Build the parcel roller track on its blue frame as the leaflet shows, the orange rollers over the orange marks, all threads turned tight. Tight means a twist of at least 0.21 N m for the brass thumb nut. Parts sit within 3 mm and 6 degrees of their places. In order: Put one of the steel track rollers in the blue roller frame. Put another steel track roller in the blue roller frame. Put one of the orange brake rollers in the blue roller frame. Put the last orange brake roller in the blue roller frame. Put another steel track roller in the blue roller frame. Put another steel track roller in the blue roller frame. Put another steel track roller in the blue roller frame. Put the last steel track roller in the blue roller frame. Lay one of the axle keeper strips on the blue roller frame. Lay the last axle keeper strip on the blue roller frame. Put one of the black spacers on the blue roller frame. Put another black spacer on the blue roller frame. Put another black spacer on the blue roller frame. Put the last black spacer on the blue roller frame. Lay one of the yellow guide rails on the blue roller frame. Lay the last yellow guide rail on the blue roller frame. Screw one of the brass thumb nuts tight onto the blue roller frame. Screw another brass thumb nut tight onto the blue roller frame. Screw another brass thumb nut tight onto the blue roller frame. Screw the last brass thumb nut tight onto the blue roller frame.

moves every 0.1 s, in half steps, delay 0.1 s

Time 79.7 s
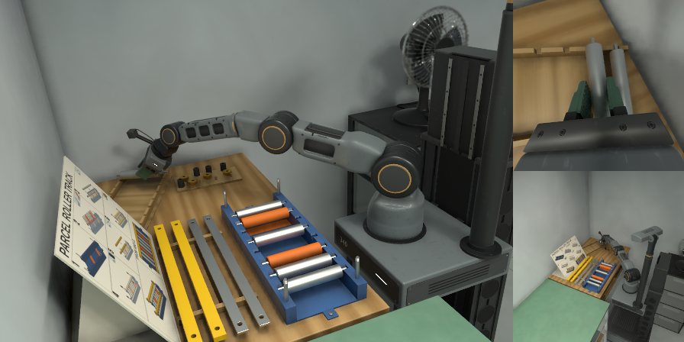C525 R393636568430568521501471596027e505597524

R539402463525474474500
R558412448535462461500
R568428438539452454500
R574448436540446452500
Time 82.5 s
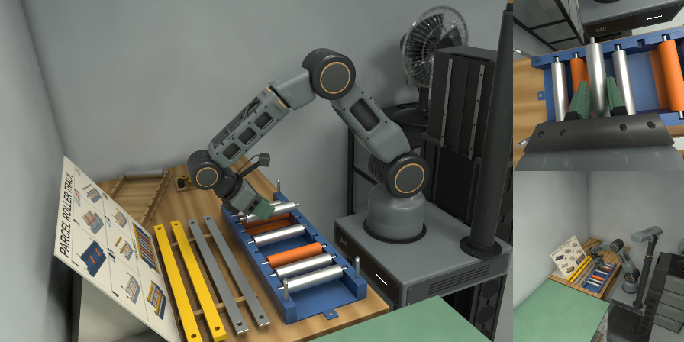C525 R494632480566572524535500406027e531551484

hold
hold
R499516501
R500534503
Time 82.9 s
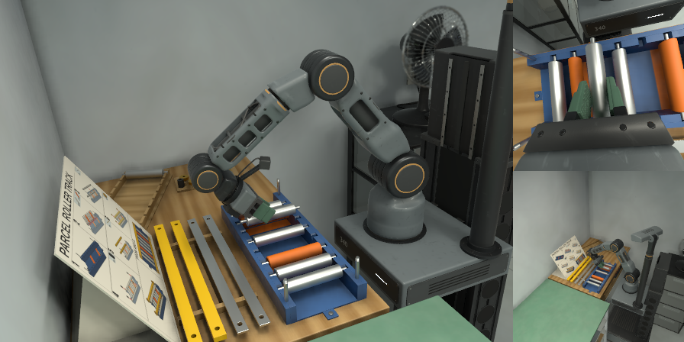C525 R494633480565572524535500406027e531552484

R501534501500500500500
R500524500
R500516500
R500514500
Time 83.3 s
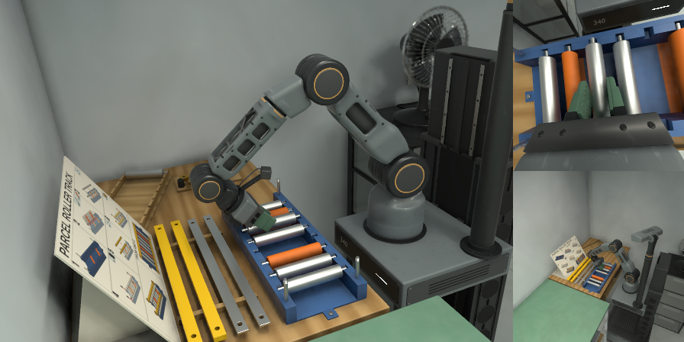C525 R494639480565572524535500406027e528554483

hold
hold
hold
R500500500499500501510
R500500500500500500507
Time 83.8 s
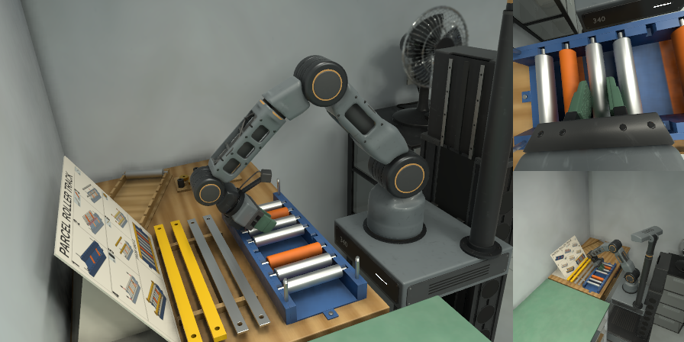C525 R494641480565572524535500406027e527555483

hold
hold
R500486500
R500464500
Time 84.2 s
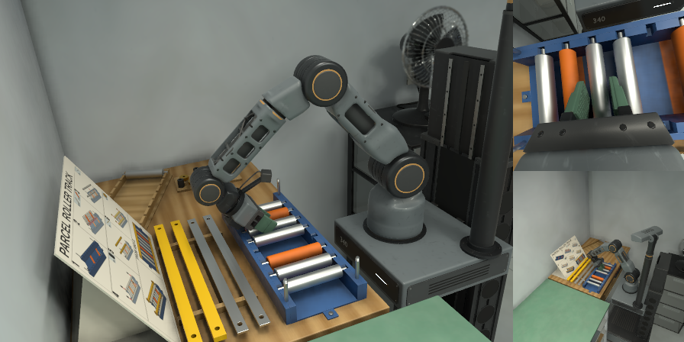C525 R494641480565572524535500406034e527555483

R488442511505506509500
R471428530518520522500
R455434551529536533500
R444454566536548543500
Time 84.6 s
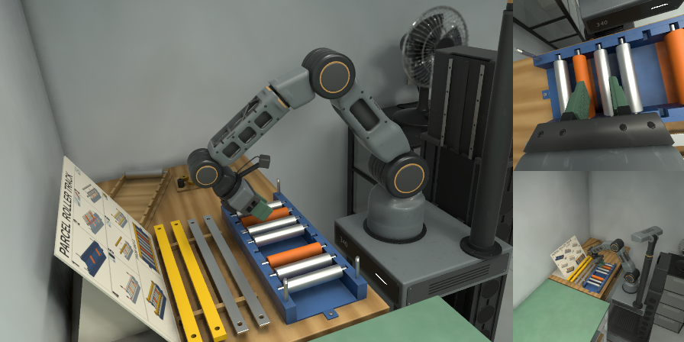C525 R491629483561576524528508404034e532551485

R436470575537556548500
R433480574534560550500
R431488576530562552500
R431492576527564552500
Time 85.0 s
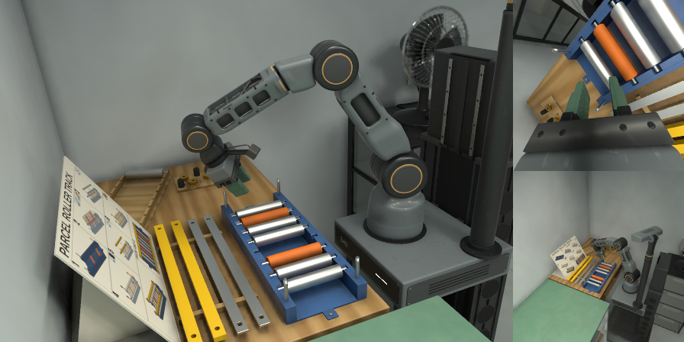C525 R477621499542587524480534408034e535548491

R434496576521566552500
R433498574518566551500
R431498576513568551500
R431500576507568551500
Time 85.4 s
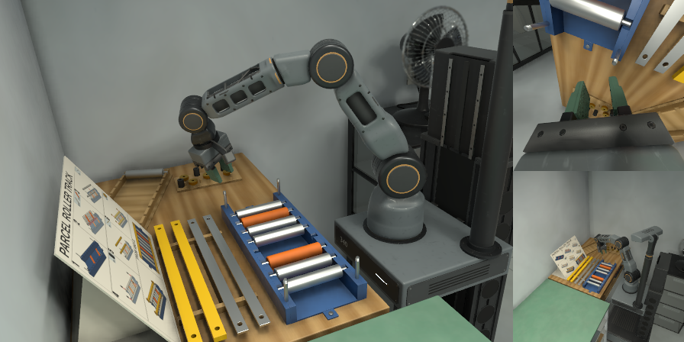C525 R463620515518595524427529438034e534549497

R431502576504568551500
R431504573499568551500
R431504573494568552500
R431504576490570551500
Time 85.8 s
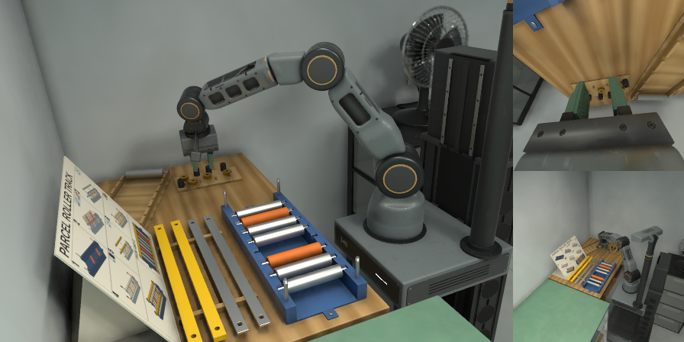C525 R448619531494597523401497485034e531551503

R431504576484568550500
R431506576480568552500
R433508574476566550500
R431512573472564549500
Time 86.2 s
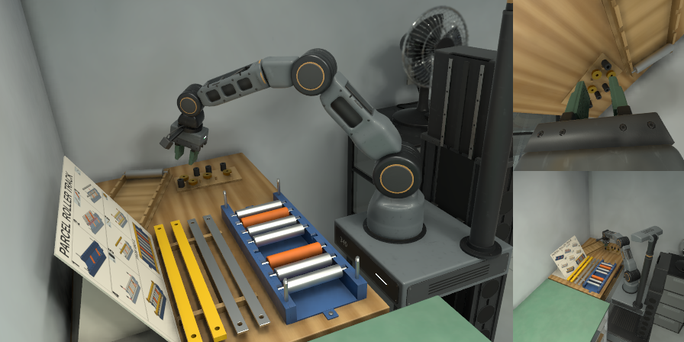C525 R433620548469593521415463537034e527556511

R430514574467562550500
R431518576465560550500
R433526574460558548500
R434536573455556548500
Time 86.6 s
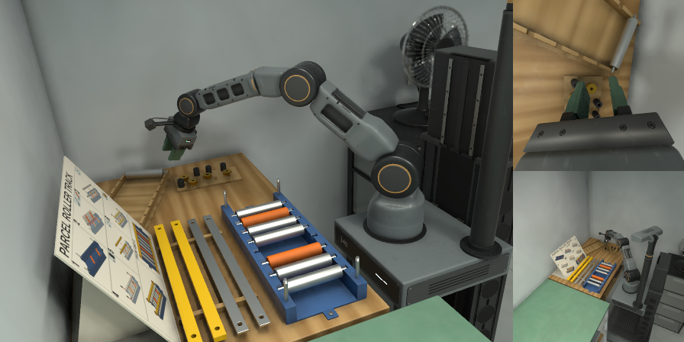C525 R419622564447582520458454579034e520566519

R445548561461544540500
R462558541472530529500
R478548521485516517500
R493524507
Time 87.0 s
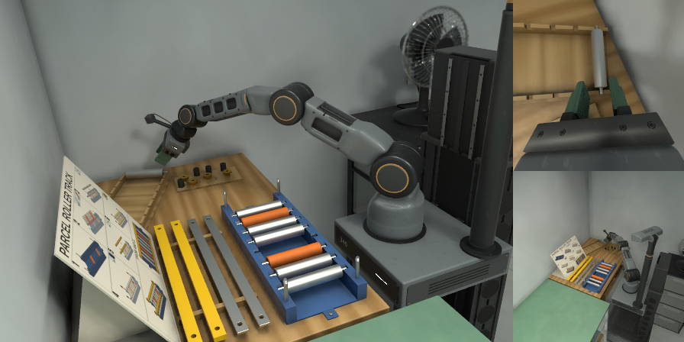C525 R407631577431570518499473596034e514580528

R499506501
R500502500500500500500
hold
hold
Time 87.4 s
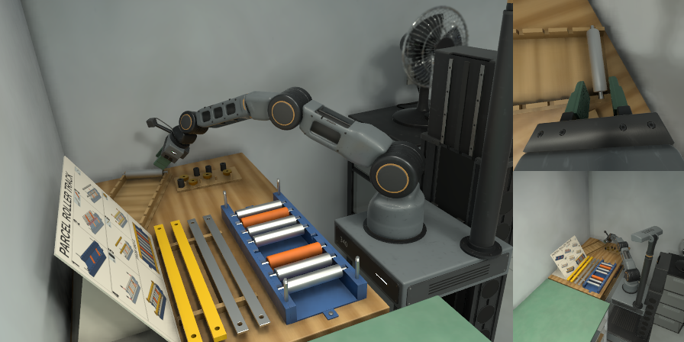C525 R406634578430569519502476597034e513583529

hold
R487520504
R474540508500500503500
R467546509
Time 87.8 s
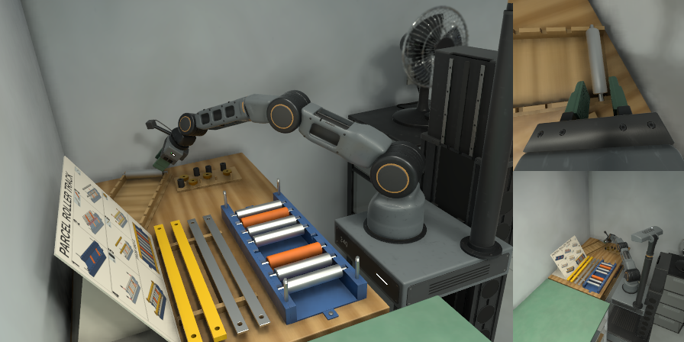C525 R404637579430569518502476597034e512585529

R469532508
R482518504
hold
R500498500500500500500
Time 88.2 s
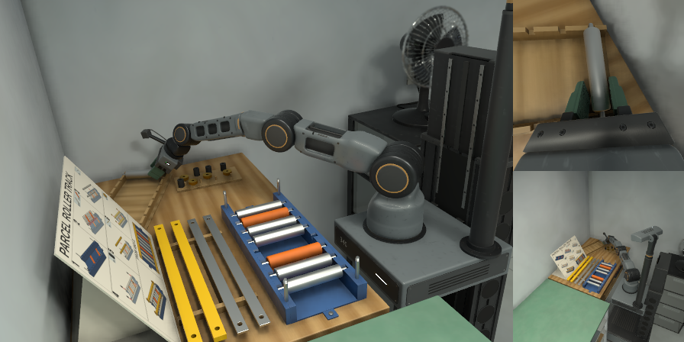C525 R399643580429568518502476597034e508599531

hold
hold
R500498500500500500466
hold
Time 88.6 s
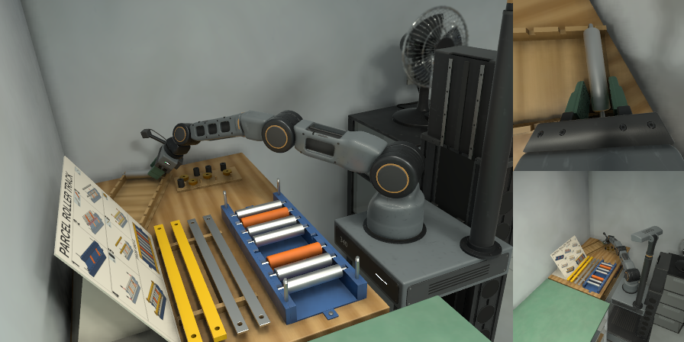C525 R399643580429568518502476597034e508599531

hold
hold
hold
hold
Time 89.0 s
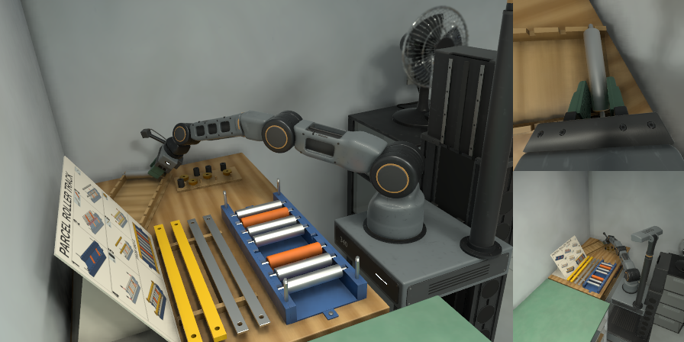C525 R399643580429568518502476597027e508599531

R500496500
R500476500
R501450499
R506422492504496496500
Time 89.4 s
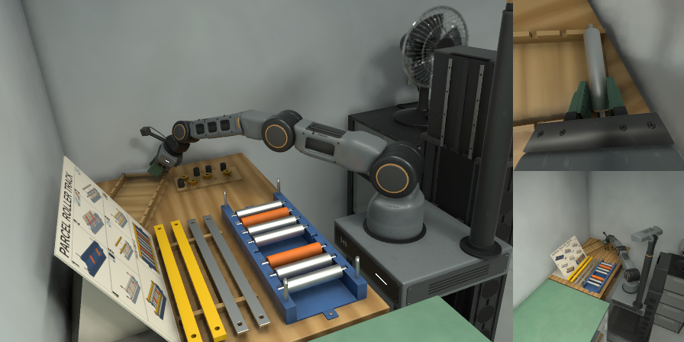C525 R399640580429568518502476597027e508599531

R513406482510490490500
R525400465519482482500
R540404449528472474500
R553418431534462466500
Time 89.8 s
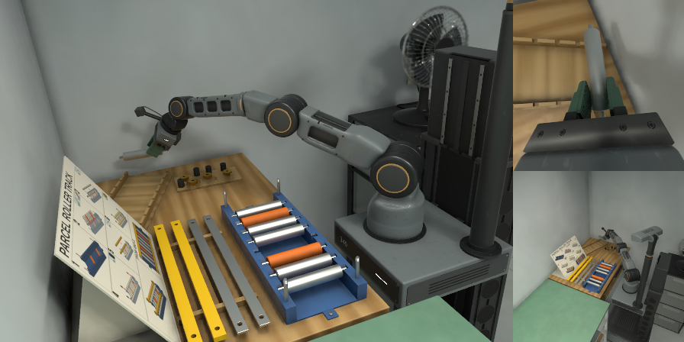C525 R403620575434573519489466593027e511587528

R562432420537452460500
R566448413538446456500
R571462409535442453500
R572472407533440450500
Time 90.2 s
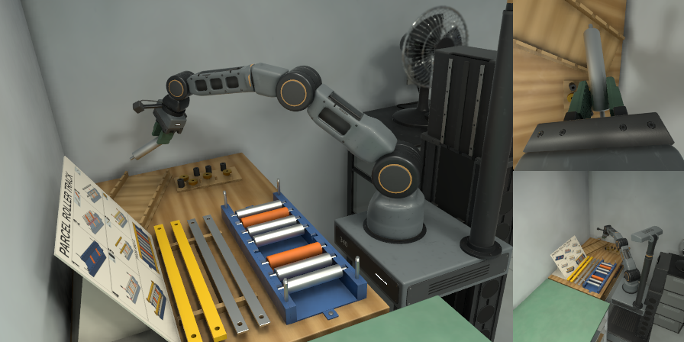C525 R417606557451585521447452570027e519567517

R572478407530438450500
R572484407525436451500
R572488407520434451500
R572492407516434450500
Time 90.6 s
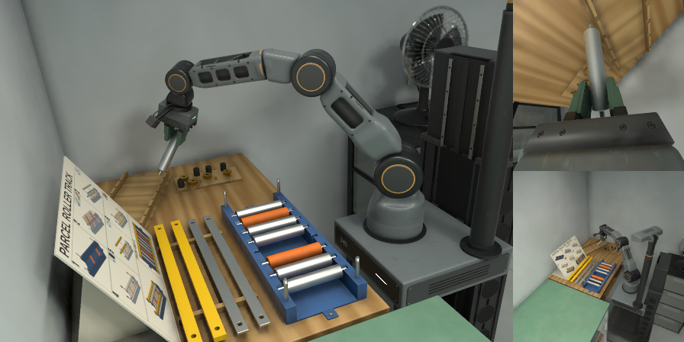C525 R433602537474594523409468526027e527556507

R572496404511432448500
R572500404507432449500
R572502407501432449500
R572502407499432449500
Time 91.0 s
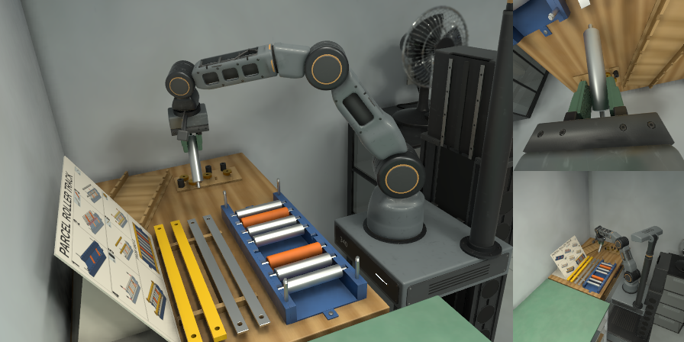C525 R449601517498597524403504475027e533550499

R572504407493434449500
R572508407489434447500
R572510407484434449500
R572514404480436450500
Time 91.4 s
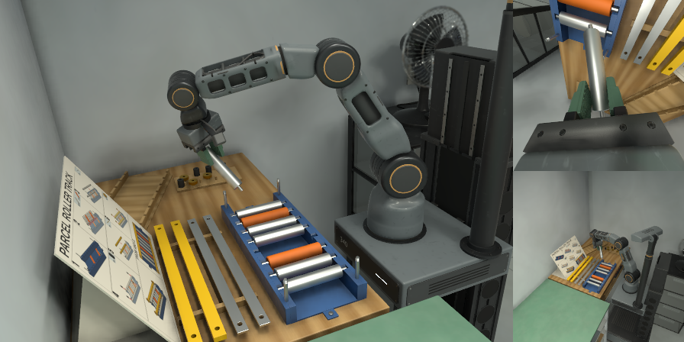C525 R464602498522594525435533432027e536548492

R572518404476436448500
R571526406472438447500
R572534407469440447500
R571546409466444450500
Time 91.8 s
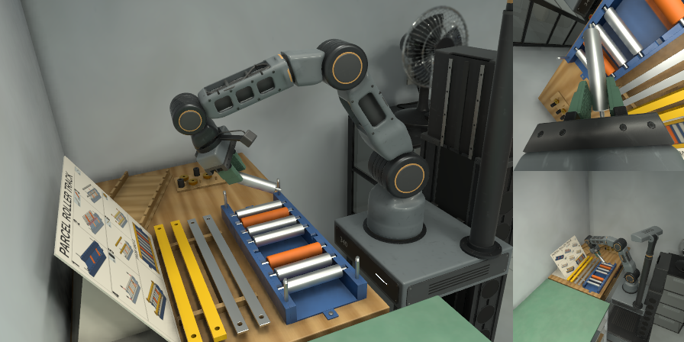C525 R480606478545586525487533407027e538547486

R566558413466450452500
R556574425467460459500
R544586442473470468500
R528584465482482478500
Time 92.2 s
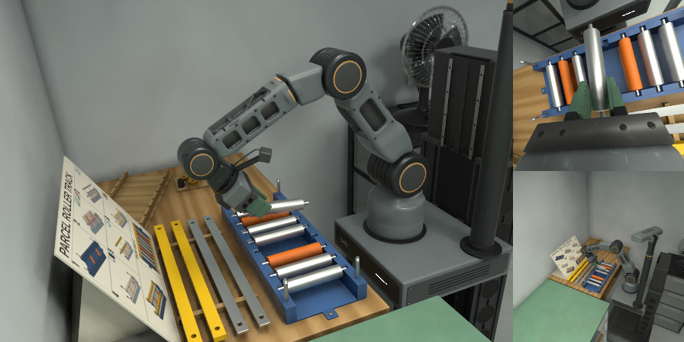C525 R493620460562574525528508404027e535550478

R515570483490490490500
R506540495
R501514499
hold
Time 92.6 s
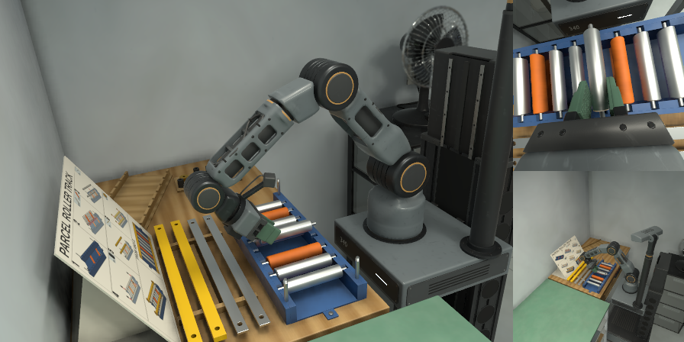C525 R496632457565572525535500406027e530555474

hold
R500516500
R501534501
R501536501
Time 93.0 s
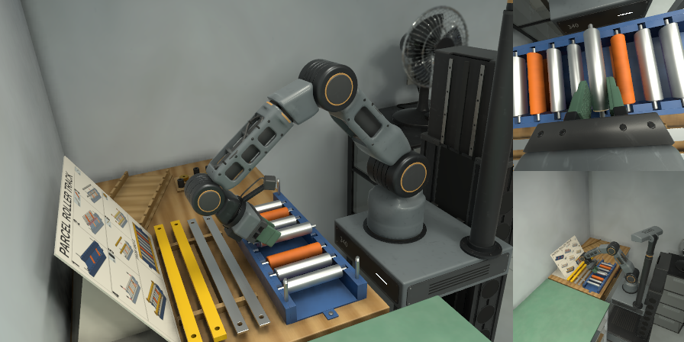C525 R496635457565572525535500406027e529555474

R500526500499500499500
R500518500
R500514500
R500508500
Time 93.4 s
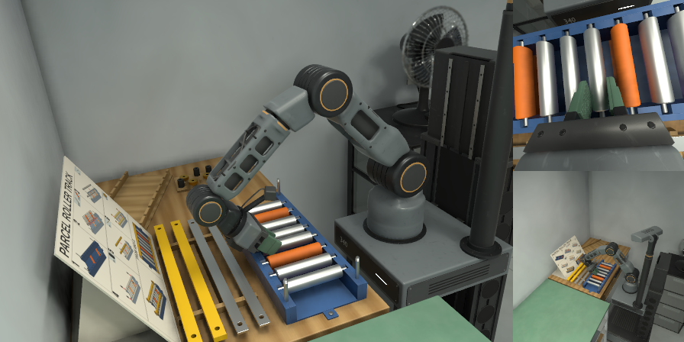C525 R496640457566571524535500406027e527557473

hold
hold
R500500500500500500510
R500500500500500500505
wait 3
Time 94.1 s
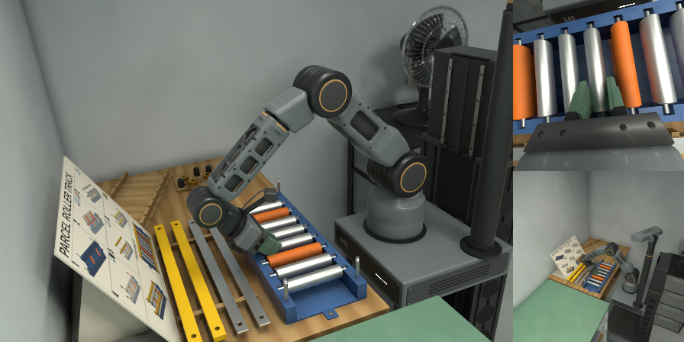C525 R496641457566572524535500406027e527558473

hold
R500486500
R500464500
R492452500493490504500
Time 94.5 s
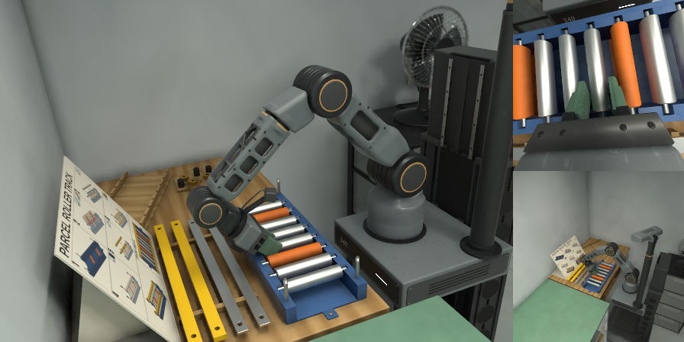C525 R496640457566571524535500406032e527557473

R476456501478468512500
R465468500467448517500
R459484500466434519500
R456496500468426519500
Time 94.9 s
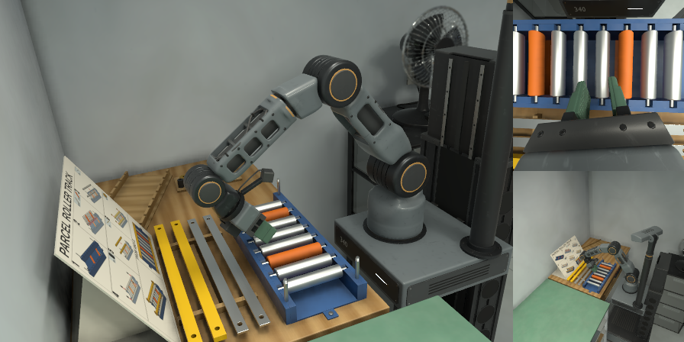C525 R491631457554580526555490417032e532553475

R453500500471424519500
R453502500478422518500
R452504499484420518500
R455508499491418517500
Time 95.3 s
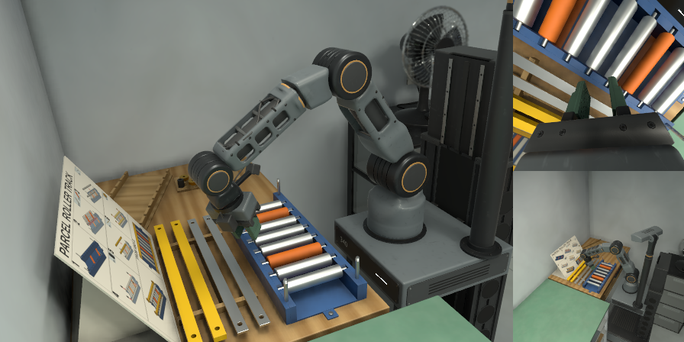C525 R481631457525592531592488463032e537550475

R455512499498418516500
R460524499502430514500
R469536499504448510500
R482532501504468507500
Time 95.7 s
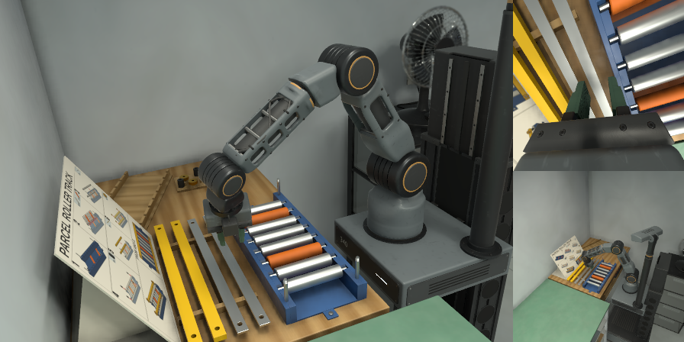C525 R472634457494594534598498521032e540548475

R494516500503486503500
R500502500
hold
hold
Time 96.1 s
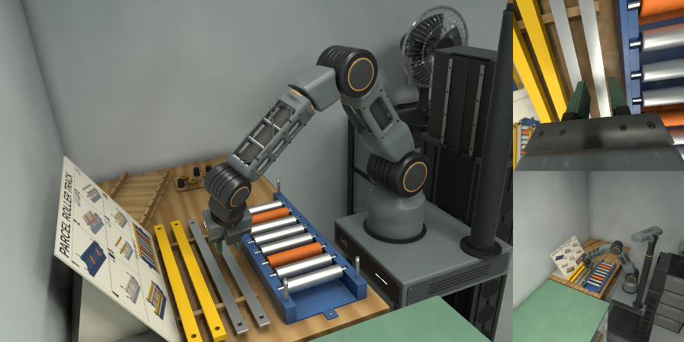C525 R469638457487593535594500535032e539549474

R501516501
R501532501
R500534500
R500524500
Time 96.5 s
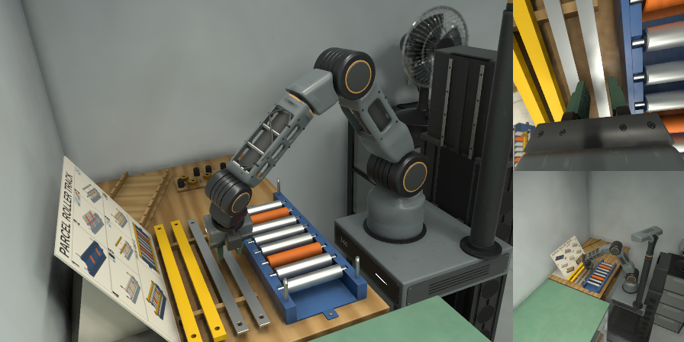C525 R469642457487593535594500535032e538550474

R500512500
R500504500
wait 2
R500500500500500500468
hold
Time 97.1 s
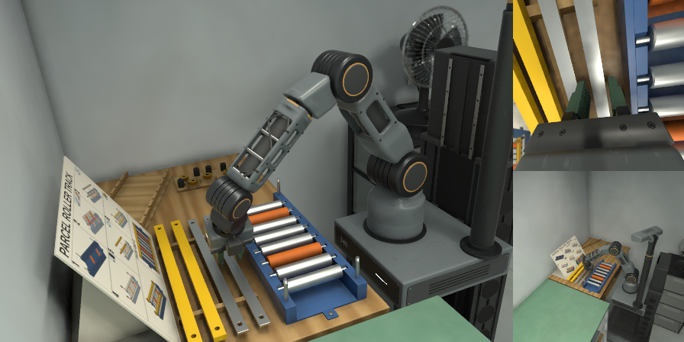C525 R469645457487593535594500535032e537551473

hold
hold
hold
hold
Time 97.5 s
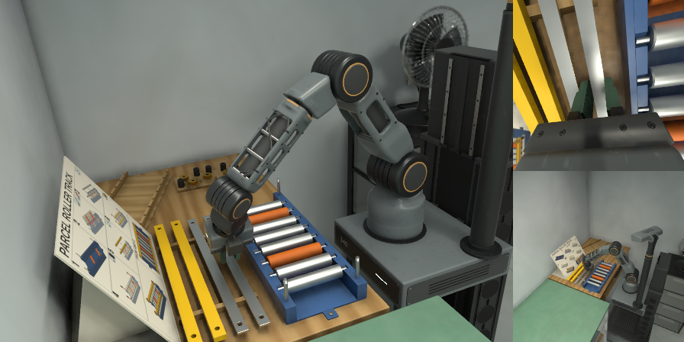C525 R469645457487593535594500535021e537551473

R500496500
R500476500
R503448500
R508422503
R520404506
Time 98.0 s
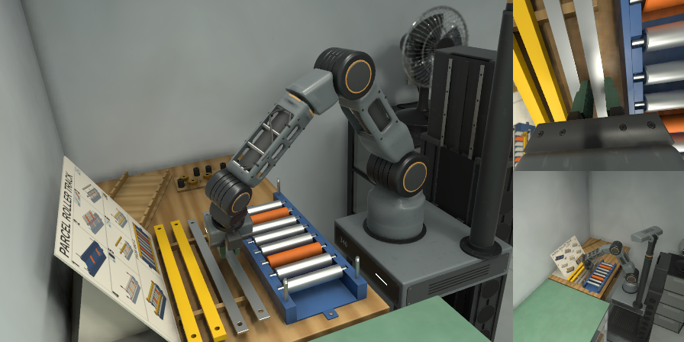C525 R470639457487593535594500535021e539549474

R542400515
R564408524
R587432534
R602458538
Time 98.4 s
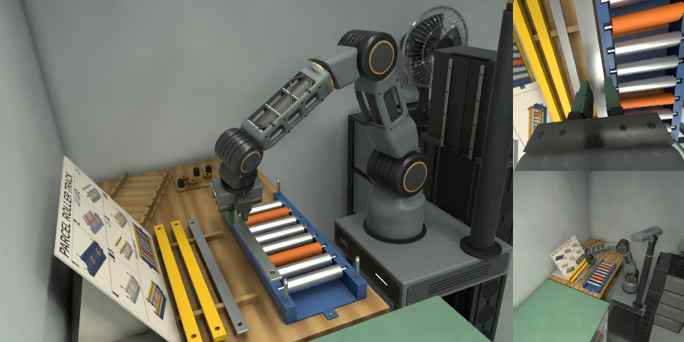C525 R478619460486593535594501535021e553541481

R612484540
R613502541
R609520540
R601534537
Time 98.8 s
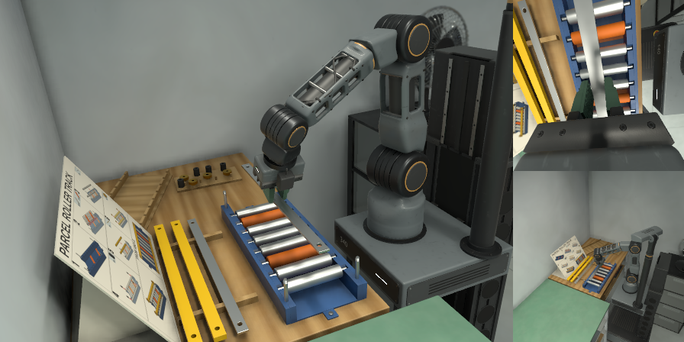C525 R502614469486593535594501535021e575537493

R573546528
R541552517
R517536506
hold
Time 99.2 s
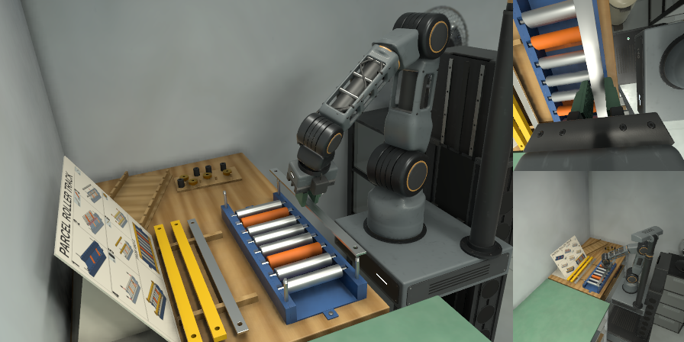C525 R517623475486593535594501535021e585538501

hold
hold
R500504500
R499508501
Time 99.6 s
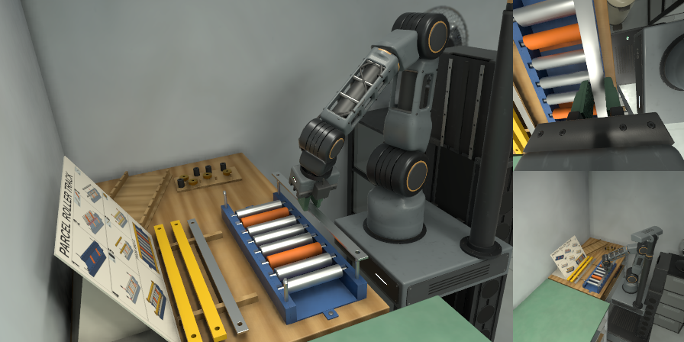C525 R518625475487593535594500535021e585538501

R499512501
R500516500
R500518500
R500516500
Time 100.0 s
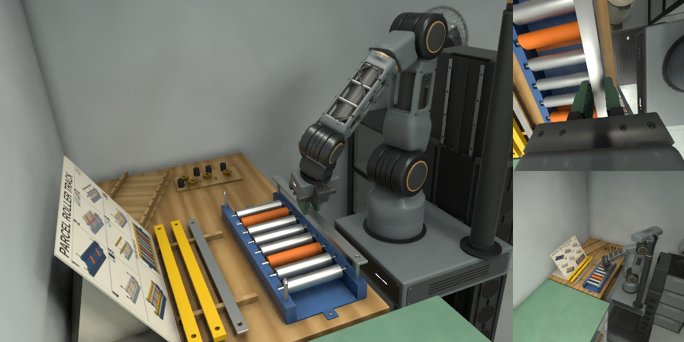C525 R518628475487593535594500535021e583538499

hold
R500502500
hold
hold
R500510500
